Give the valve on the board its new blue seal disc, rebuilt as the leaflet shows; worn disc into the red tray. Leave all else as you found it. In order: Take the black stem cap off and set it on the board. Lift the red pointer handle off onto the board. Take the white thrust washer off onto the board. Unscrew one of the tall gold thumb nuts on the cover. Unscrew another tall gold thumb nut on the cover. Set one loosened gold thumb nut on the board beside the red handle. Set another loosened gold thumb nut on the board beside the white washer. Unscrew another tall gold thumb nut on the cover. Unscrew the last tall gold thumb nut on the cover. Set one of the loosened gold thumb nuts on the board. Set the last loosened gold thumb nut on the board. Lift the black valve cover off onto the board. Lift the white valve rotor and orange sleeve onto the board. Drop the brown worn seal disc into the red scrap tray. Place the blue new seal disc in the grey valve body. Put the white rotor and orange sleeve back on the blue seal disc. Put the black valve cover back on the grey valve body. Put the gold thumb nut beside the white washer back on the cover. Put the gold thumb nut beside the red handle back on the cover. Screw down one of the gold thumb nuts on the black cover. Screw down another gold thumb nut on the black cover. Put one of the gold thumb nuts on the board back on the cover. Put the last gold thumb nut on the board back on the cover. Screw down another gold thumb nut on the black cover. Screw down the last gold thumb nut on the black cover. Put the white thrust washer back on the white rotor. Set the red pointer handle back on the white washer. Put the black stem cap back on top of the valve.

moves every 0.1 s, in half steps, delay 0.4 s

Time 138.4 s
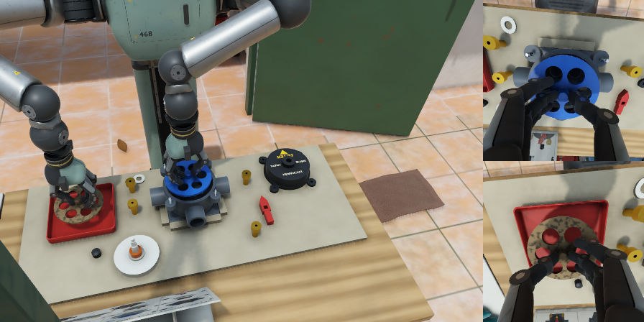C547 R402709412500600500597500523012t500484646i523525647m500514648r477525646e344604446 L473695427501600500597499523013t500516644i523475647m500485646r477475646e531596465

R506496502 L507500504
hold
hold
hold
R502506504 L502502501500498500500
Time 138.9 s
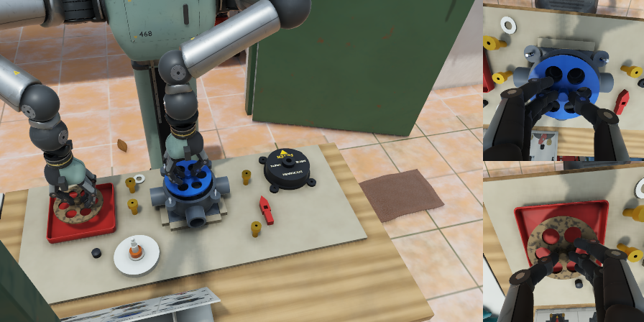C547 R402708412500600500597500523012t500484646i523525647m500514648r477525646e344604445 L474695427501600500597499523013t500516644i523475647m500485646r477475646e531596465

R500516506 L502506501
R500528506 L502508501500498500500
R502536504e502528491 L500510503
R502536504e502536491 L500512503
R500528503e500528494 L502514501
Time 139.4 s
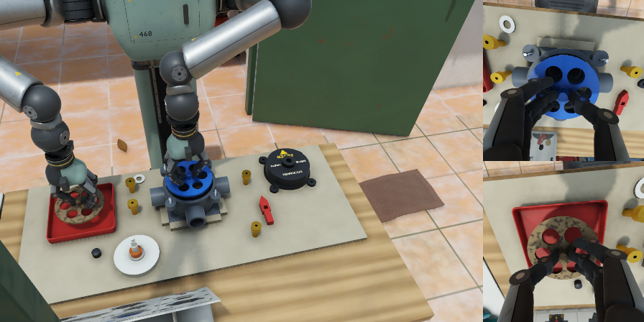C547 R402710413500600500597500523012t500484646i523525647m500514648r477525646e345605445 L474696427501600500597499524013t500516644i523475647m500485646r477475646e531597465

R500518503e501516496 L502512501
R502510501 L502512504
L502510504
L502506504
hold
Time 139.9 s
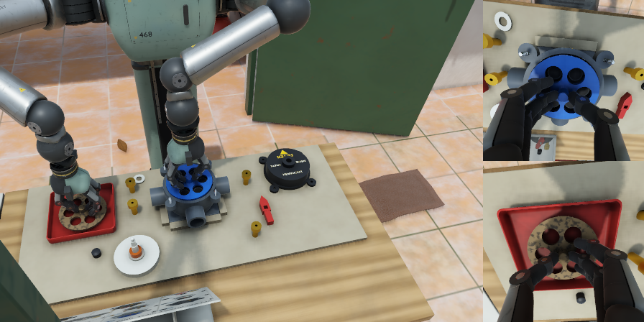C547 R402719413500600500597500523012t500484646i523525647m500514648r477525646e345611444 L474700427501600500597499524013t500516644i523475647m500485646r477475646e531599464

L500500503
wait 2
Rt500501499m500498499 Lt500500501m500501500
R502498501500498500500t500501500m500499500 Lt500500501
Rt500501500m500501500 Lt500500499m500501500
Rt500500499i500501500r500501500 Lt500500499i500499500m500500499r500499500
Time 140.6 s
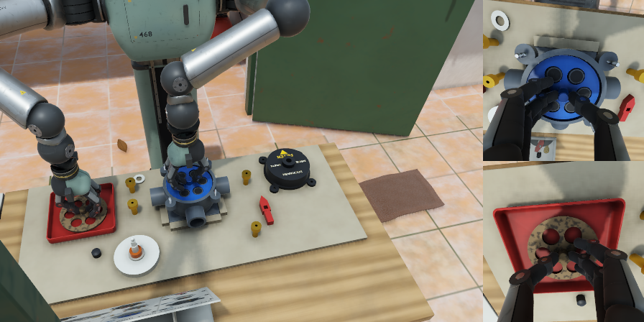C547 R402720413500600500597500523012t500484646i523525647m500514648r477525646e345612443 L474702427501600500597499524013t500516645i523475647m500485646r477475646e531600463

Rt500499500i500502500r500502500 Lt500500499i500498500m500499500r500498500
Rm500500499 Lt500501500
R502498504t500497500i500504500m500502499r500504500 Lt500503500i500496500m500497500r500496500
R502496504t500491499i500507500m500508499r500507500 Lt500510500i500493500m500490500r500493500
R500490503t500488499i500507500m500511499r500507500 L502490501t500513500i500490500m500487500r500490500
R502478501t500492499i500504500m500509499r500504500 L503480503t500514500i500485499m500486500r500487500
R510462495i500501500m500504500r500501500 L509468505t500512500i500490500m500489500
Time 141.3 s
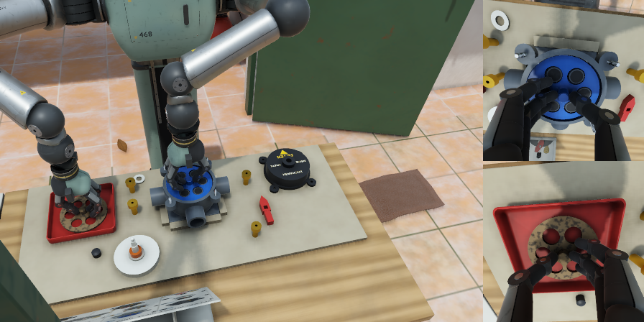C547 R402720413500600500597500524017t500481646i523527647m500517648r477527647e345612443 L474702427501600500597499524018t500519645i523474647m500483646r477473647e531600463

R522448487t500499500i500498500m500501500r500499500 L518458510i500496500r500495500
R541438472r500498500 L541458520i500501500r500499500
R558434458i500497500r500497500 L567466530i500503500r500502500e562474533
R576436444i500497500r500497500 L592480538i500503500r500503500e579480543
R587442435499502502500i500497500r500497500 L606494546i500503500r500503500e590490552
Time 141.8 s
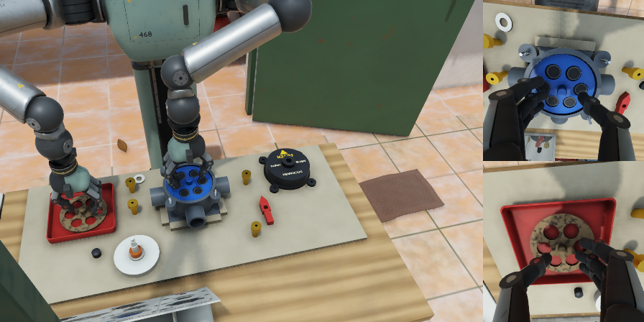C547 R403714412500600500597500523037t500472645i523533647m500526647r477533647e345610444 L475697427501600500597499524048t500533645i523460647m500467647r477460647e532598464

R592456432i500497500r500497500 L612504548i500503500r500503500e593504558
R595470429i500497500r500497500 L614508549r500503500e592508565
R591486433500500500500r500497500 L611510550500498500500e585510570
R581498441i500498500 L608512550e580514573
R558504455 L609514548e573518578
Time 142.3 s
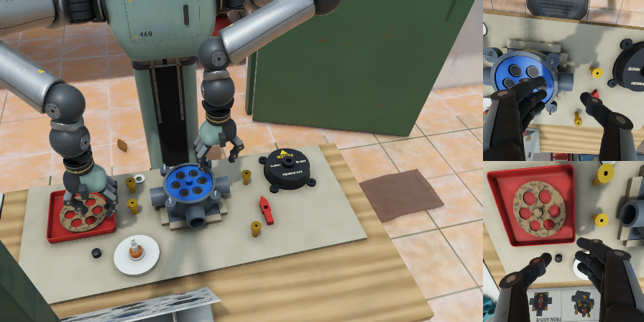C547 R424697395500600500597500523037t500472645i523529647m500526647r477529647e367601435 L500691437501600500597500524053t500536645i523464647m500465646r477462647e555593478

R536504471 L609514548e566522579
R515502486 L602512547e556522579
L588510543e544518571
L564506530
L539502519501500498500
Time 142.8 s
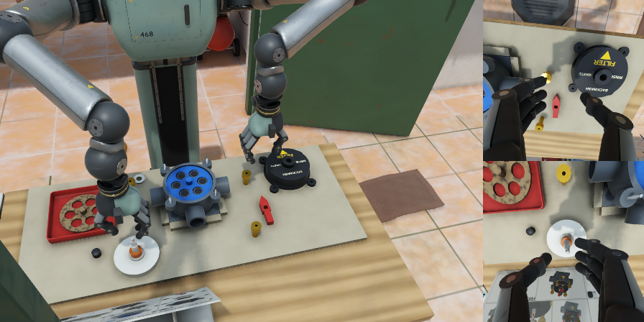C547 R443696381499600501597501523037t500472645i523526647m500526647r477526646e392603431 L530695450500600499597500525053t500536645i523465647m500465646r477464647e577597500

L517502507
L503500503
hold
hold
hold
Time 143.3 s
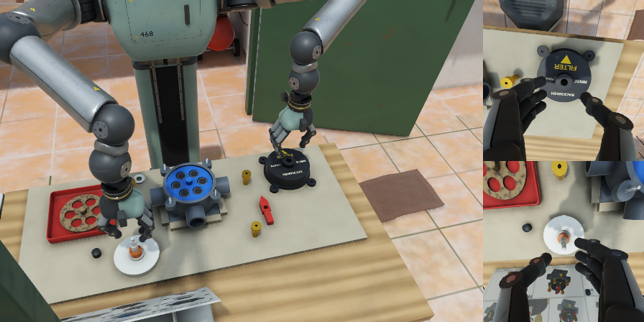C547 R444696380500600500597500523037t500472645i523526647m500526647r477526646e393603431 L546697457500600500597500525053t500536645i523465647m500465646r477464647e585601514

hold
R497498503
R495498503 L494498500
hold
hold
hold
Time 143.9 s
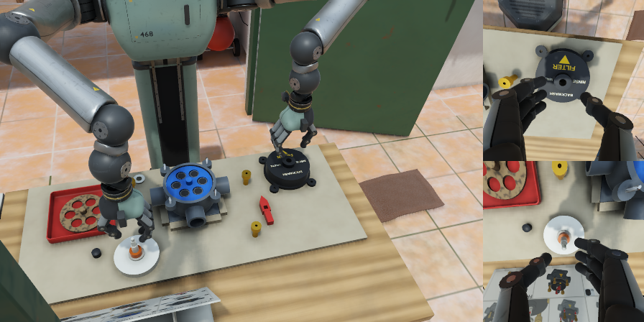C547 R444696380500600500597500523037t500472645i523526647m500526647r477526646e393603431 L546697457501600500597499525053t500536645i523465647m500465646r477464647e585601514

R499508502t500501500i500499500m500498500r500499500
R499518502t500505500i500496500m500496500r500496500
R500530503t500508498i500496499m500496499r500496499
R500536503t500501500i500499500m500499500r500499500
R499538502t500502500i500499500m500499500r500499500
R499532502t500511497i500494499m500494499r500494499
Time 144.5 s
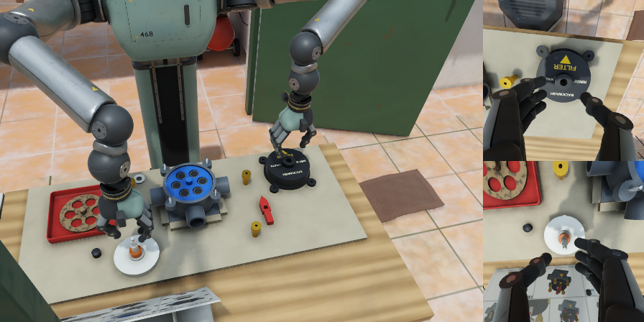C547 R443697380500600500597500523036t500472645i523526647m500526647r477526646e392604431 L546697457501600500597499525053t500536645i523465647m500465646r477464647e585601513

R499522502t500500501i500499500m500499500r500499500
R499512502
R497504503r500502501
hold
Rt500499500
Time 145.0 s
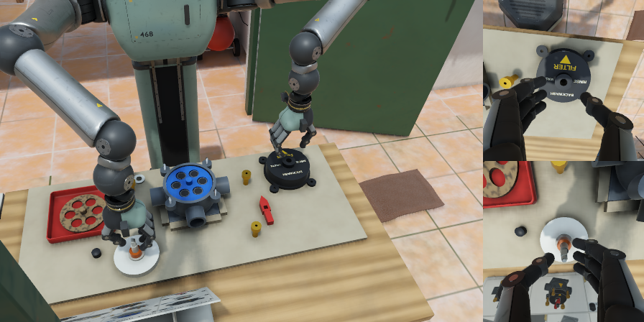C547 R444707380499600500597501523023t500480644i523520646m500521646r477520646e394610429 L546697457501600500597499525053t500536645i523465647m500465646r477464647e585601513

hold
Rt500510500i500503500m500491500r500502500
Rt500512500m500489501
Rm500488500r500502500
Rm500492500
Rm500493499
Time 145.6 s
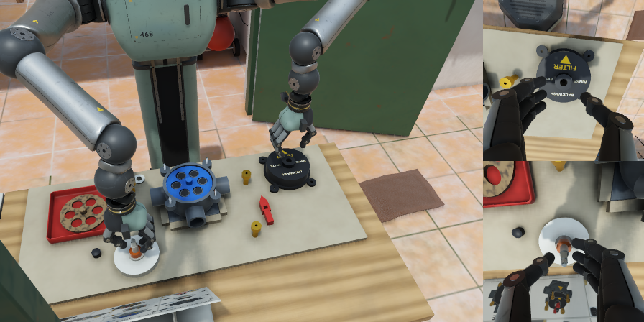C547 R443708380500600500597500523027t500477645i523522646m500522646r477522647e393610429 L546697457501600500597499525053t500536645i523465647m500465646r477464647e585601513

Rt500503500m500490498
Rt500505499m500487496
Rt500506498m500484494
Rt500508496m500482492
Rt500509495m500482491
Rt500511494
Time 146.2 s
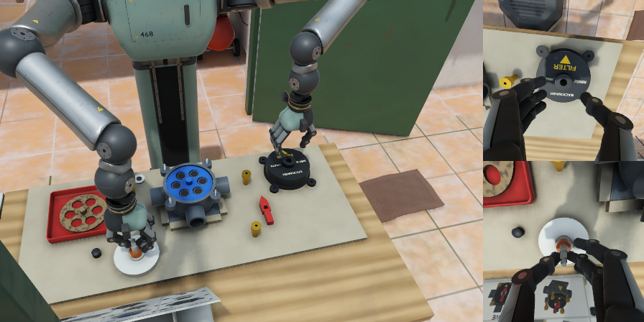C547 R444708380500600500597500523006t500487646i523524646m500511648r477524647e393610429 L546697457501600500597499525053t500536645i523465647m500465646r477464647e585601513

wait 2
R499492502
R499482504
R504466511
R508452518e503470505
R514436526e503460508
